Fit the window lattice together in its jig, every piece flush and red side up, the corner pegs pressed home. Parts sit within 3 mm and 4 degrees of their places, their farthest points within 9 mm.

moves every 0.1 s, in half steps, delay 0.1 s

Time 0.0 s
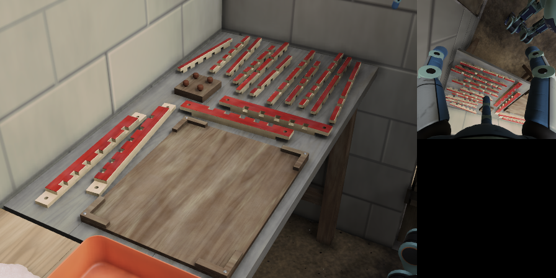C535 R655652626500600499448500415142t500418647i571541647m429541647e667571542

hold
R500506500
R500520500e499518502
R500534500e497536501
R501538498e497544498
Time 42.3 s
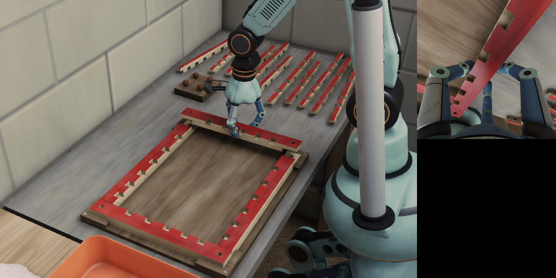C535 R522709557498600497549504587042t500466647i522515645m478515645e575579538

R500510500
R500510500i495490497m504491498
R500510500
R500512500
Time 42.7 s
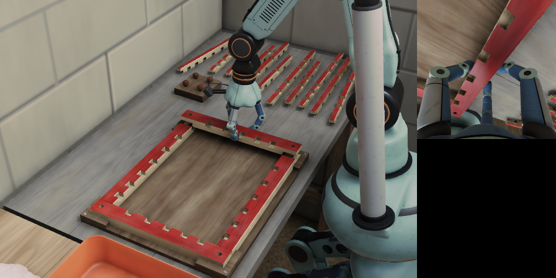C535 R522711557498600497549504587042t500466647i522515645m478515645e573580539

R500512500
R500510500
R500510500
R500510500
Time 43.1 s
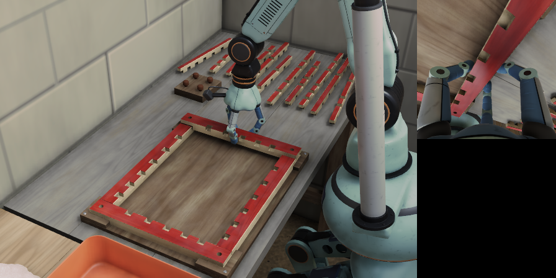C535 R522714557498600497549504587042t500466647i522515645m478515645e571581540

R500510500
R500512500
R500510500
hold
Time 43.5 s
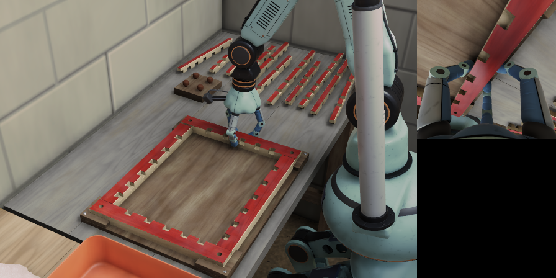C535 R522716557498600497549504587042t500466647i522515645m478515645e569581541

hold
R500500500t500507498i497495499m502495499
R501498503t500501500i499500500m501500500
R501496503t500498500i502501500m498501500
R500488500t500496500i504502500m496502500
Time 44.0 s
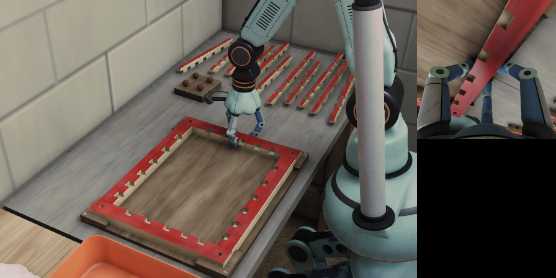C535 R522716557498600497549504587043t500465647i522515645m478515645e569582541

R500466500t500494499i509504500m490504500
R500444509t500501499i501497501m500497501
R501440539500512500500t500501499i500497501m501497501
R503452573500524500500t500501500i499498501m501498501
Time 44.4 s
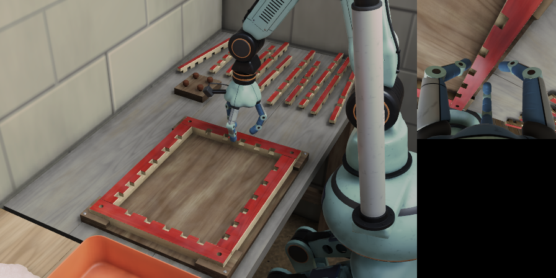C535 R522709558497600497549504587054t500460646i528518646m472517646e575580538

R501474597501530498500t500505500i496497499m504498499
R499492607501536498500t500504500i497498500m504498500
R499500612501538498500t500511500i497498500
R501500613503538499500t500510501i497499501
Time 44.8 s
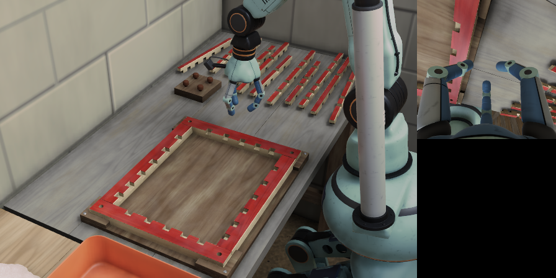C535 R522703577497600497567504575044t500465646i524514646m476514646e574580541

R501500613503538499500t500503500i495497499m504497499
R501502613501540498500t500503500i498499500m501499500
R501502613501540498500t500504499i496498499m504498499
R501502613503540499500t500509497i493496497m508496497
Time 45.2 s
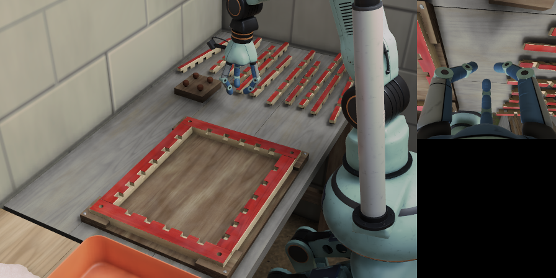C535 R522703601497600498585503552034t500473646i520512646m480512646e567584551

R502502611503538499500t500501500i499499500m501499500
R501500613503538499500i503502501m496502501
R499500612503538499500i505503502m494503502
R499502612501538498500
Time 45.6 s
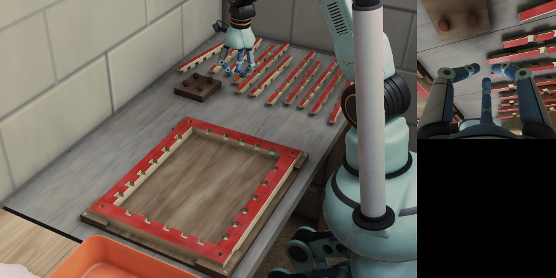C535 R523703625498600499597502525027t500477646i518510645m482510645e562591564

R500502610501538498500
R501500613503540499500
R500500610503538499500
R500500610501538498500
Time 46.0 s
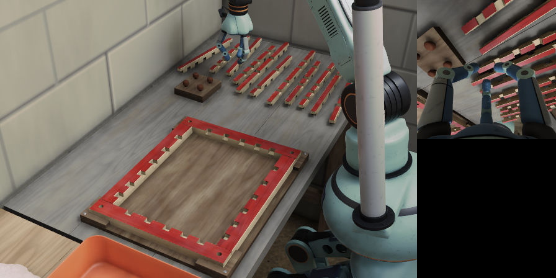C535 R523703650499600500600501496033t500476646i521512646m479512646e559602580

R500500610500538500500
R498502609502538501500
R501506601503534499500
R500514590503530499500
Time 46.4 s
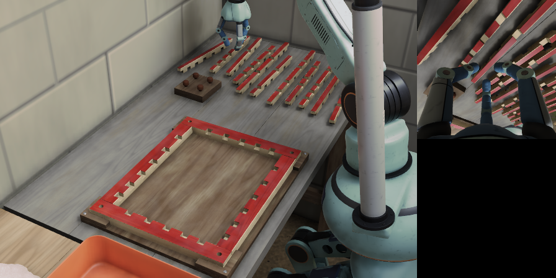C535 R524703674500600500595500468033t500476646i521512646m479512646e558620596

R498526561502522501500
R497536530502512501500
R499530511
R498518503
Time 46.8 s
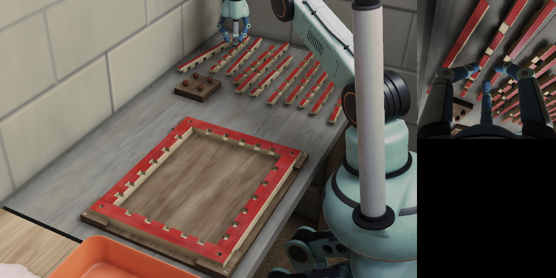C535 R524708687500600500588500452033t500476646i521512646m479512646e558641607

R499508502500500500500
R500504500
hold
hold
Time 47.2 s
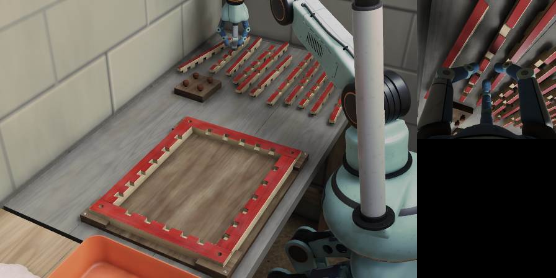C535 R524711688500600500588500452033t500476646i521512646m479512646e558642608

hold
R499512502
R497524501
R497530501
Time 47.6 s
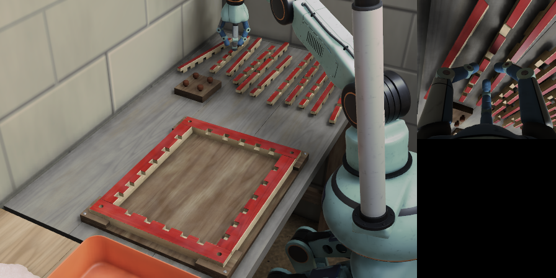C535 R524712688500600500588500452033t500476646i521512646m479512646e558642608

R500528500
R500522500
R500516500
R500510500
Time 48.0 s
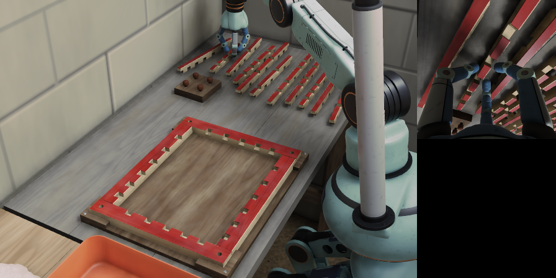C535 R524718688500600500588500452033t500476646i521512646m479512646e557644608

hold
hold
hold
Rt500511500i490494500m510495500
hold
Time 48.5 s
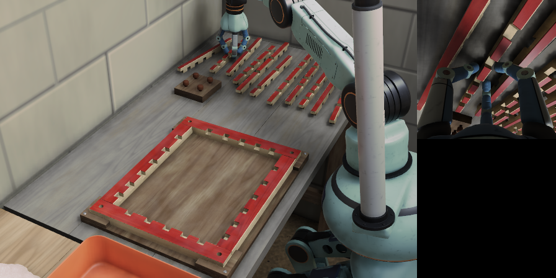C535 R524719688500600500588500452033t500476646i521512646m479512646e557645608

Rt500506500i495497500m505497500
Rt500502498i496497497m503497497
Rt500505496i492495494m506495495
Ri493495495
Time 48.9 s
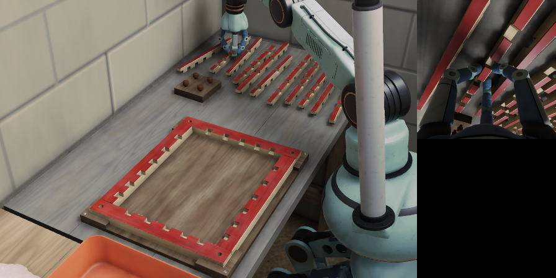C535 R524719688500600500588500452021t500482647i516510647m485510647e557645608

Rt500508497i493494497m505496498
Ri495494497m503497499
hold
Ri495493497m502496499
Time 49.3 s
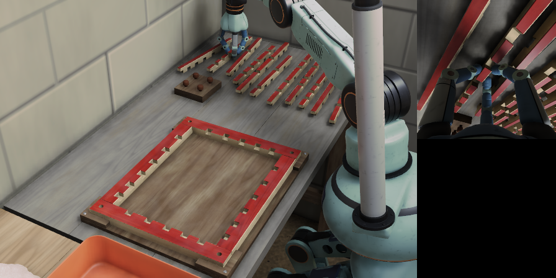C535 R524719688500600500588500452018t500482646i514509646m487508645e557645608

hold
R500484500
R500456500
R499432490
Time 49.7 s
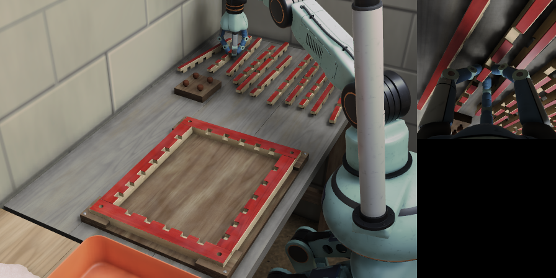C535 R524718688500600500588500452018t500482647i514509646m487508645e557644608

R495418472500494500500i496492497
R490430444500486500500
R486460414500478500500
R484484393499474502500
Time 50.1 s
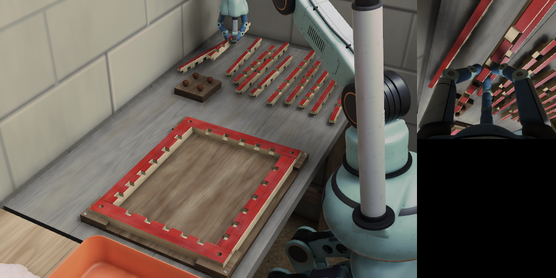C535 R523704684500600501589500455018t500482647i514509646m487508645e557630602

R484496386499472502500m501496499
R483500387498472499500
R483502387498470499500
R485502388497470501500
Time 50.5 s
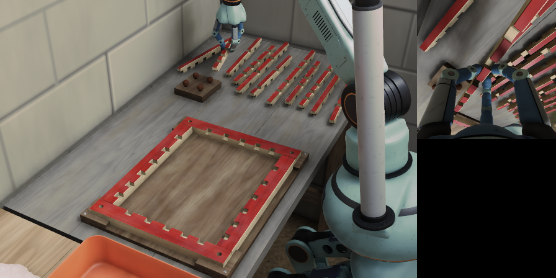C535 R519701661499600501596501473018t500481647i515508646m487508645e557608585

R485500388497472501500
R484500390499472502500m500496499
R482500389499472502500
R482500389498472499500
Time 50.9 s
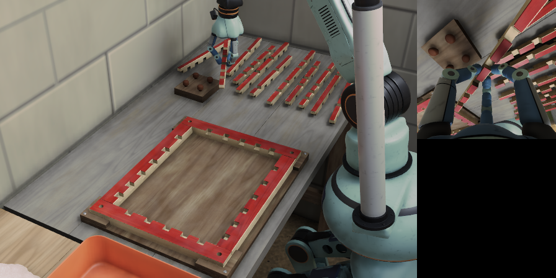C535 R515701634498600500600502498018t500481647i515508646m487508645e558596570

R484500390498472499500
R484500390497472501500
R484500390497472501500
R481500391499472502500
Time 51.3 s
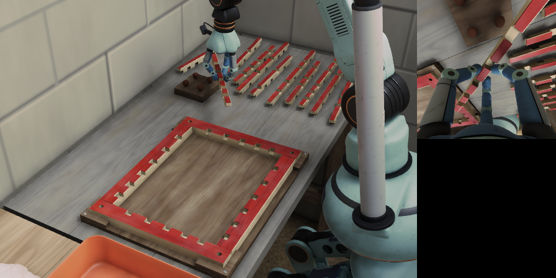C535 R511701610498600500598502519018t500481647i514508646m487508645e561589557

R482500389499472502500
R484500390497472501500
R482500389497472501500
R481500391497472501500
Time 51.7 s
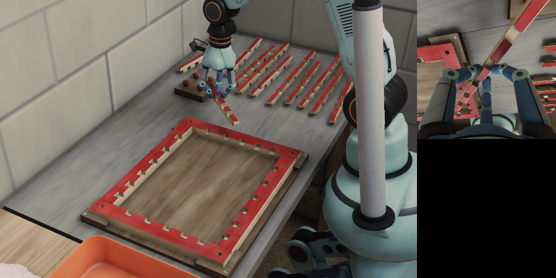C535 R507701585497600499592503539018t500481647i514508646m487508645e565584547

R482500389497472501500
R484500390496472503500
R484500390496472503500
R480498388497472501500
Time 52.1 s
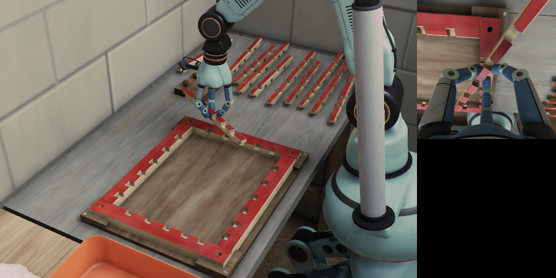C535 R503701562497600498581504558018t500481647i514508646m487508645e567582541

R480500388497472501500
R482500389496472500500
R483500387496472500500
R482502393497472501500
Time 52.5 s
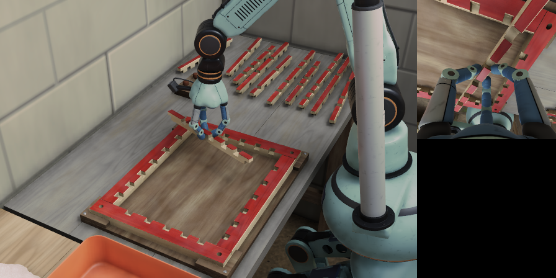C535 R499701537497600496567505574018t500481647i514508646m487508645e567582537

R481504400497474501500
R486512419497480501500
R490524448497488501500
R494528474497494501500
